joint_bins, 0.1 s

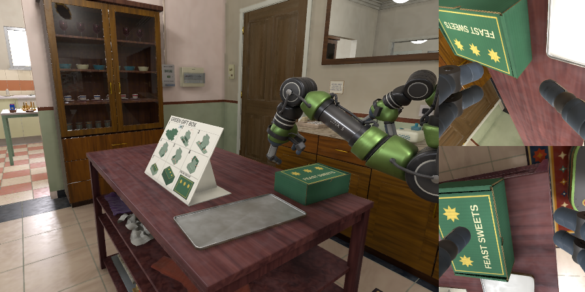R joints -32 -19 141 -28 -76 -151, 394 -107 222, 24 -1 -97, -97 3 -24, 75, tips 0 -47 145, 12 45 146, -12 45 146. L joints 14 -6 127 2 -95 -104, 474 224 202, 33 -58 -74, 27 81 -52, 50, tips 0 34 145, 12 -33 146, -12 -33 146. Torso joints 694. Base. Camera -118 848 431, 83 -51 -24, -53 -85 1

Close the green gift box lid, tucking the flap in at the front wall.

done
